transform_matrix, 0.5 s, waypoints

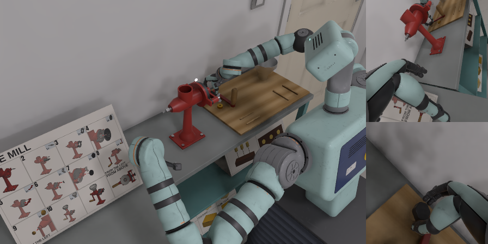R 631 -53 866, 0 0 -100, 100 -1 0, 46, tips 12 10 104, 20 68 106, 6 68 105. L 336 446 984, 0 0 -100, -77 64 0, 81, tips 13 10 103, 18 -89 104, 3 -89 105. Base. Camera -236 818 1779, 58 -47 -67, -63 -77 0
right matrix: 0.006 1.000 -0.004 0.631 1.000 -0.006 0.004 -0.053 0.004 -0.004 -1.000 0.866; gripper: 0.046; thumb: 0.012 0.010 0.104; index: 0.020 0.068 0.106; middle: 0.006 0.068 0.105
left matrix: -0.642 -0.767 0.000 0.336 -0.767 0.642 -0.004 0.446 0.003 -0.003 -1.000 0.984; gripper: 0.081; thumb: 0.013 0.010 0.103; index: 0.018 -0.089 0.104; middle: 0.003 -0.089 0.105
base: 0.000 0.000 0.000

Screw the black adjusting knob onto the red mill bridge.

right matrix: 0.006 1.000 -0.004 0.631 1.000 -0.006 0.005 -0.053 0.005 -0.004 -1.000 0.866; gripper: 0.032; thumb: 0.012 0.017 0.104; index: 0.020 0.060 0.106; middle: 0.006 0.060 0.105
left matrix: -0.642 -0.767 0.000 0.336 -0.767 0.642 -0.005 0.446 0.003 -0.003 -1.000 0.983
